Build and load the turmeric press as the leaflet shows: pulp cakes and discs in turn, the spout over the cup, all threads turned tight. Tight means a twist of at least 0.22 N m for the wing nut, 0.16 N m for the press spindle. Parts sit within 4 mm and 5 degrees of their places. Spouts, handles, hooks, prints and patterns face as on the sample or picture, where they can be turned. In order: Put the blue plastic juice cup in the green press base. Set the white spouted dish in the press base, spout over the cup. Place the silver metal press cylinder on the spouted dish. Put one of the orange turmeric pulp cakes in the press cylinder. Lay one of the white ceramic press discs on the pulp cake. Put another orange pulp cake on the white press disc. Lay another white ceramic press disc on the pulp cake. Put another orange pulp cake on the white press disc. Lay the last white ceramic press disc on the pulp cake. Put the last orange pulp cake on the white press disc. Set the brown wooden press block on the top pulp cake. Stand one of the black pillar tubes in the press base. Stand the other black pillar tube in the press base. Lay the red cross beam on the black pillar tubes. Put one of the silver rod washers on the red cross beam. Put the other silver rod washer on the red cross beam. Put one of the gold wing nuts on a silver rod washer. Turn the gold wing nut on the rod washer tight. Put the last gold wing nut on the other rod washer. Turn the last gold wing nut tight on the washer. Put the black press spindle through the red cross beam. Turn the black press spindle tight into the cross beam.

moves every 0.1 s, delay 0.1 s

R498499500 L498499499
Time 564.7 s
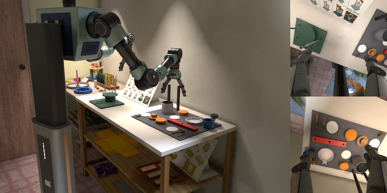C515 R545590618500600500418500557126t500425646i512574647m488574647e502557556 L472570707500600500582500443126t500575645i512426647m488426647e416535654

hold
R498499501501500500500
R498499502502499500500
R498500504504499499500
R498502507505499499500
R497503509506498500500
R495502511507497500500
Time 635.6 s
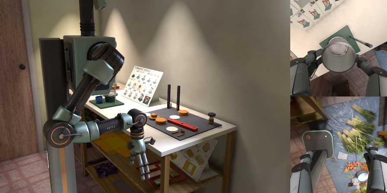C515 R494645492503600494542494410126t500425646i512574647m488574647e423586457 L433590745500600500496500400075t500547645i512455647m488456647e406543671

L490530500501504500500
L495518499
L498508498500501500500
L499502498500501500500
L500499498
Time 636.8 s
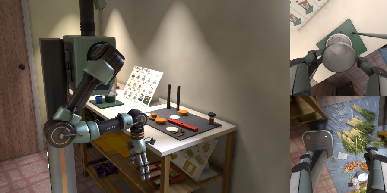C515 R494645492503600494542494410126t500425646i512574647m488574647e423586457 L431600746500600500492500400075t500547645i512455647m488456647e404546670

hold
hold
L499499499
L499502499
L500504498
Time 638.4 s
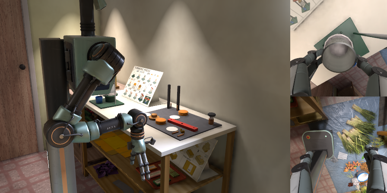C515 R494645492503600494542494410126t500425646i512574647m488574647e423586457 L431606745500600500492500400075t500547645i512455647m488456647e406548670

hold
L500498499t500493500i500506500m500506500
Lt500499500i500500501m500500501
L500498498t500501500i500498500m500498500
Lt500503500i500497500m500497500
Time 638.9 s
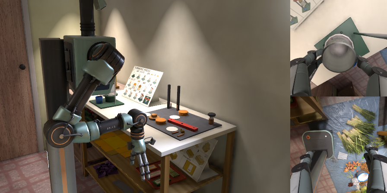C515 R494645492503600494542494410126t500425646i512574647m488574647e423586457 L431606746500600500492500400077t500548645i512454647m488455647e406548670

Lt500504500i500497500m500497500
hold
Lt500501500i500498500m500497500
hold
L499496498
L499492498
L499486499
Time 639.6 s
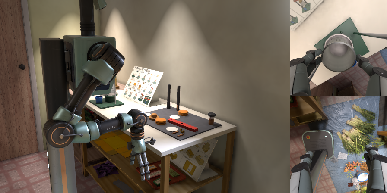C515 R494645492503600494542494410126t500425646i512574647m488574647e423586457 L431605745500600500492500400084t500551645i512451647m488450647e405547670

L499479499
L500477499
L500481498
L499490498
L499495499
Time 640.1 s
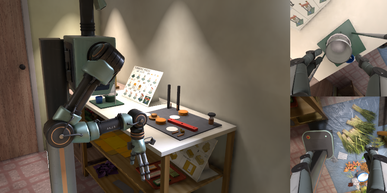C515 R494645492503600494542494410126t500425646i512574647m488574647e423586457 L431596745500600500492500400084t500551645i512451647m488450647e404544670

hold
hold
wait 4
L500499499
hold
hold
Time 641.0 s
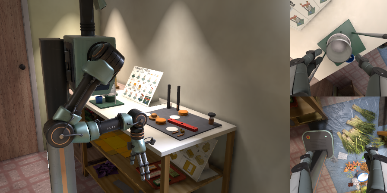C515 R494645492503600494542494410126t500425646i512574647m488574647e423586457 L431596746500600500492500400084t500551645i512451647m488450647e405544671

hold
L501494497t500499500i500501500m500501500
L504487496
L509475494t500499500
L515465492
L521459489
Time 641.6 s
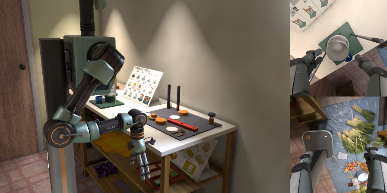C515 R494645492503600494542494410126t500425646i512574647m488574647e423586457 L435587744500600500492500400083t500551645i512451647m488451647e405542671

L527461487
L536478483
L542499480
L537518483
L525527488
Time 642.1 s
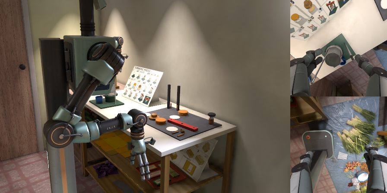C515 R494645492503600494542494410126t500425646i512574647m488574647e423586457 L453580736500600500492500400083t500550645i512451647m488451647e414546671

L515524492500501500500
L507514494
L503505496
hold
hold
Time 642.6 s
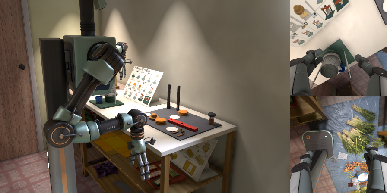C515 R494645492503600494542494410126t500425646i512574647m488574647e423586457 L457588734500600500491500400083t500550645i512451647m488451647e415550670

hold
hold
B500500493
B500500479
B500500464
B500500452
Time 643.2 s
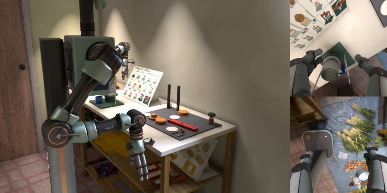C515 R492645488503600494537494407126t500425646i512574647m488574647e419586457 L468588732500600500485500401083t500550645i512451647m488451647e422550670

B500500440
B500500432
B500500429
B501500426
B501500428
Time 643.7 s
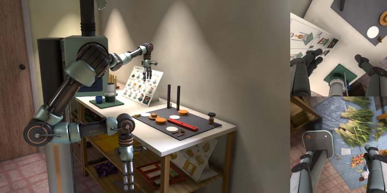C515 R479645473501600494513494401126t500425646i512574647m488574647e400586461 L517588715500600500461500408083t500550645i512451647m488451647e457550666

B500500433
B500500441
B500500451
B500500465
B500500478
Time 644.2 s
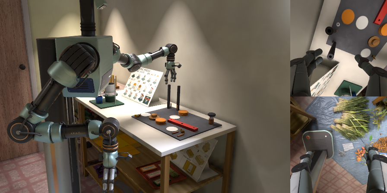C515 R466645463500600494493494400126t500425646i512574647m488574647e387586468 L552588692500600500443500418083t500550645i512451647m488451647e483550657

hold
hold
hold
hold
hold
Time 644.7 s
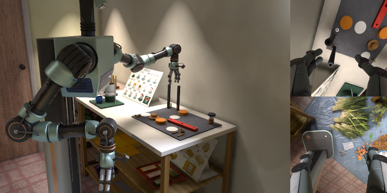C515 R465645463500600494491494401126t500425646i512574647m488574647e386586469 L554588691500600500442500418083t500550645i512451647m488451647e485550656

L500494497
L502492494
L508493486
L515497477
L522500468
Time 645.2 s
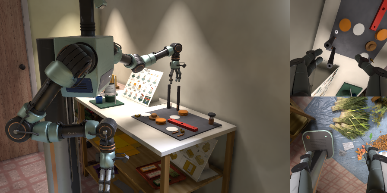C515 R465645463500600494491494401126t500425646i512574647m488574647e386586469 L558586685500600500442500418083t500550645i512451647m488451647e489552654

L525505464
L520520470
L513536480
L508547487
L505547491
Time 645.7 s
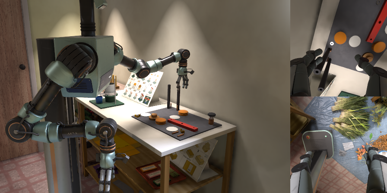C515 R465645463500600494491494401126t500425646i512574647m488574647e386586469 L567600672500600500442500418083t500550645i512451647m488451647e495560645

L505548490
L505545491
L504540491
L503531494
L501521496500499499500
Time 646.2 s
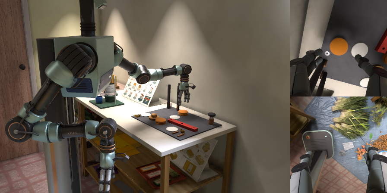C515 R465645463500600494491494401126t500425646i512574647m488574647e386586469 L570623668500600500442500418083t500550645i512451647m488451647e496567638

L500512497
L499505499
hold
L500499499
hold
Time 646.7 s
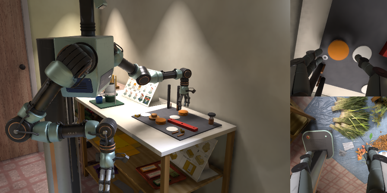C515 R465645463500600494491494401126t500425646i512574647m488574647e386586469 L570627668500600500443500418083t500550645i512451647m488451647e497567637

L499498499
hold
hold
L499502499
L499507499
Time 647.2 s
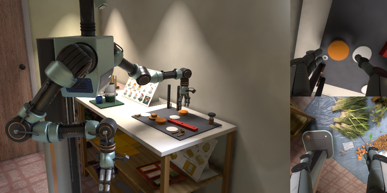C515 R465645463500600494491494401126t500425646i512574647m488574647e386586469 L570628668500600500443500418083t500550645i512451647m488451647e497568637

L500513499
L500517499
L499516499
L498510499501501501500
hold
